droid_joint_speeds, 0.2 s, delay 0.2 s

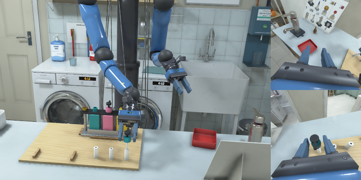R joints -36 32 43 -59 -36 -107, 700 89 119, 87 0 -49, 0 -100 0, 48. L joints 8 -27 136 -24 -59 -153, 412 337 232, 69 44 -57, 53 -85 -1, 39. Torso joints 828. Base. Camera 1687 179 698, -93 -6 -35, -8 100 3

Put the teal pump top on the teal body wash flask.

[0.00, 0.03, -0.06, -0.03, 0.02, 0.04, 1.00, 0.00, 0.01, -0.01, 0.00, 0.00, 0.00, 0.58, 0.000, 0.000, 0.000, 0.00]
